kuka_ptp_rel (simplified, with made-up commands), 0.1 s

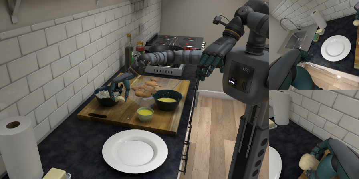R joints 77 54 -67 89 52 -65 70, 606 -258 147, 27 27 -92, 88 -47 11, 35, tips 14 17 125, 24 67 126, 7 67 126, -9 40 65, -21 39 59. L joints 137 35 -85 107 -79 97 -106, 378 70 348, 0 0 -100, -100 0 0, 96, tips 15 12 123, 21 -106 124, 4 -106 125, -13 -107 122, -28 -104 102. Torso joints 749. Camera 982 644 655, -41 -80 -43, -89 46 -1

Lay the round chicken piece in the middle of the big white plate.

R: PTP_REL {A1 2.13, A2 -4.41, A3 -1.93, A4 -1.50, A5 -0.62, A6 -3.30, A7 0.57}
R: GRIP(19.6)
L: PTP_REL {A1 0.12, A2 -0.12, A3 0.06, A4 -0.28, A5 0.10, A6 0.13, A7 -0.14}
SET_torso({t1 -1.3})
